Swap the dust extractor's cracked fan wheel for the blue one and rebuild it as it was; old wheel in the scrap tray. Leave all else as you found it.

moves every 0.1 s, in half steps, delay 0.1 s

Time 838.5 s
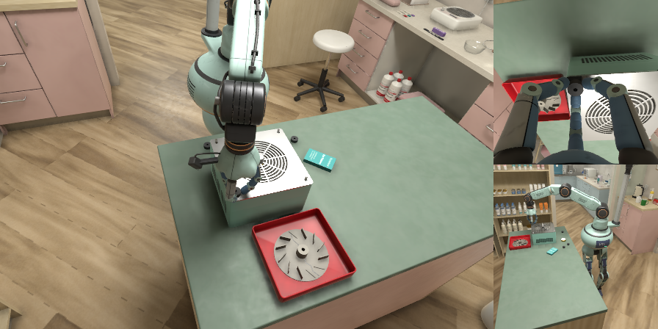C548 R504640356500600500527500596022t500481647i516511647m484509647e507556441

Rt500507497i489492495m509495495
Rt500509495i487491493m511494493
R500500500500508500500t500509496i488492494
R501500499500546500500
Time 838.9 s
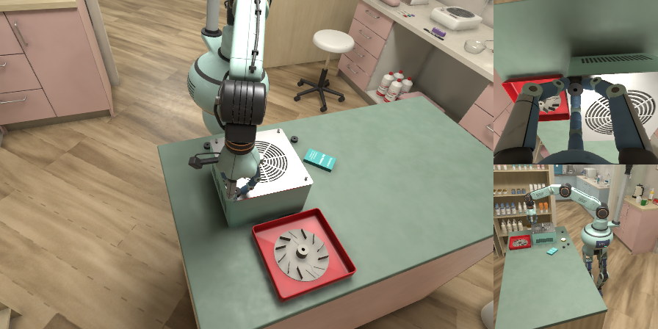C548 R504640356500600500527500596020t500481646i515510646m485509646e507556441

R500500497500588500500m510494495
R499500499500606500500m510493494
R500498500499612499500i488492493
R500498500499612501500t500510495i486491492m512492493
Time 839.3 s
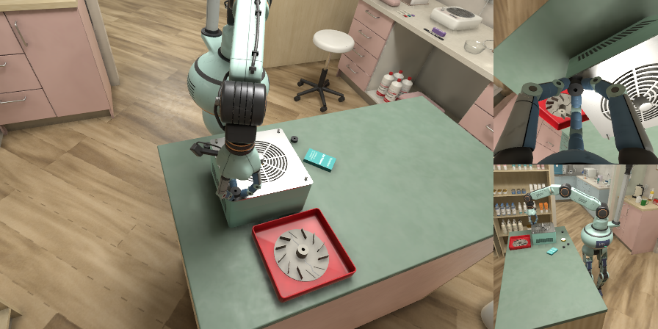C548 R504640356500600500579500561019t500481646i515509646m486509646e506556440

R500500500500612500500t500511495i484491492m513491493
R500500500500614500500t500512495i484490491m514490492
R499498501500612500500
R499500501500612500500
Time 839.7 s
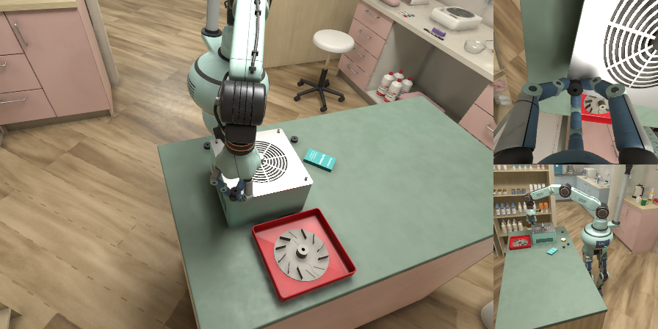C548 R504640356500600500599500483019t500481646i514509646m485509646e507556440

R499500501500612500500
R499498501500614500500
R500500500500612500500
R501500501500612500500
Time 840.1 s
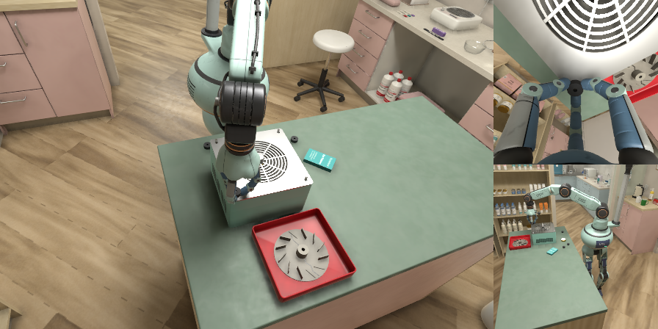C548 R504640356500600500553500415019t500482646i514510646m485509646e506557440

R500498503499612501500
R501500501499614501500
R501500501499610499500
R501498501499610499500
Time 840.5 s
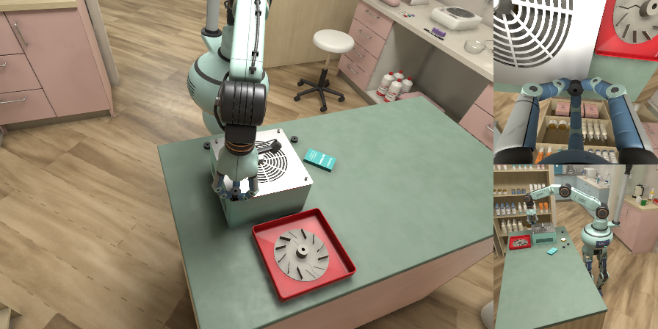C548 R503640356499600500473500404019t500482646i514510646m485509646e506556440

R501500501500610500500
R501500501500612500500
R501498501500612500500
R503500500500614500500
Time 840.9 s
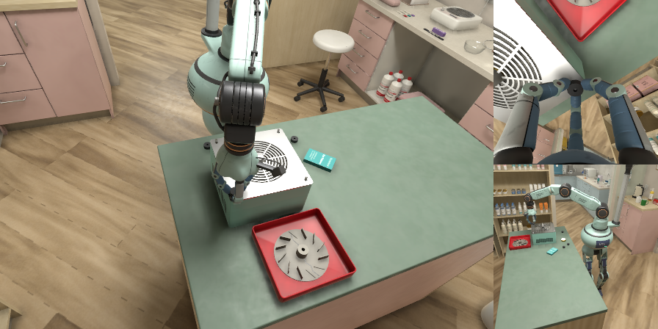C548 R503640356500600500410500455019t500482646i514510646m485509646e506556440

R503500500500610500500
R503498500499610501500
R503500500499610501500
R503500500499610499500
